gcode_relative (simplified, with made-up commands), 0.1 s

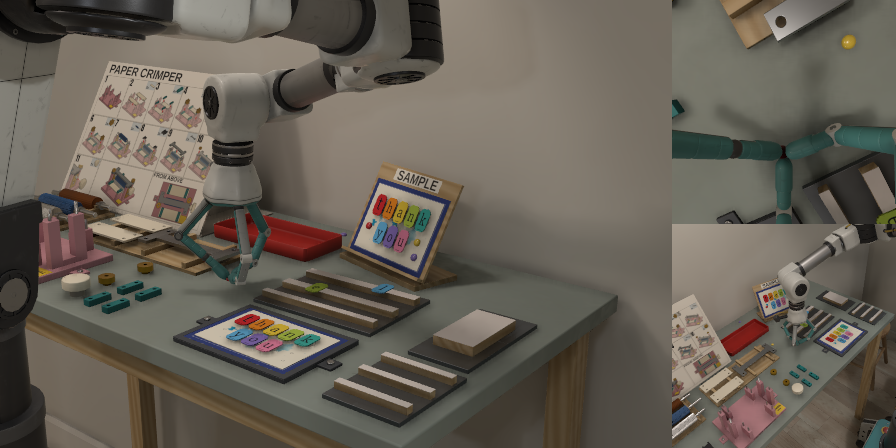R 504 79 0, -2 4 -100, 41 -91 -5, 5, tips 0 -9 166, 8 4 167, -8 5 167. Base. Camera -517 -753 510, 81 51 -29, 53 -85 0

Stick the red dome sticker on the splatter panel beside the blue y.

G91 G1 X-17.9 Y-12.4 Z0.8 A0.1 B-0.1 C9.2 S0.0
M100 (index) -1.0 0.0 -0.5
